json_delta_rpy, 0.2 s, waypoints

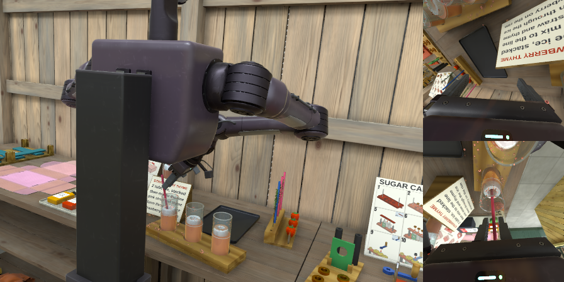R 284 127 189, -7 59 -81, -99 -13 0, 22. L 466 151 186, 21 -53 -82, 47 79 -39, 110. Base. Camera -614 -506 570, 87 46 -19, 48 -88 7

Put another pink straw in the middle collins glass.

{"right": {"position": {"x": 2.2, "y": -8.8, "z": 11.3}}, "left": {"position": {"x": 0.0, "y": 0.2, "z": 0.0}, "rotation": {"roll": 0.1, "pitch": 0.0, "yaw": 0.0}}}
